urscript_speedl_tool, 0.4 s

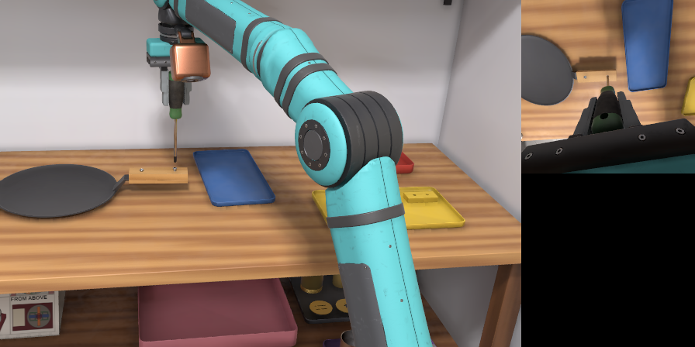R -151 424 1273, 0 100 -1, 95 1 31, 32. Camera 636, 2 42 91, 100 -6 0

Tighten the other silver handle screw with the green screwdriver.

speedl(in_tool([-0.009, -0.004, 0.023, 0.00, -0.02, -0.02]), a=5)
rq_move(204)
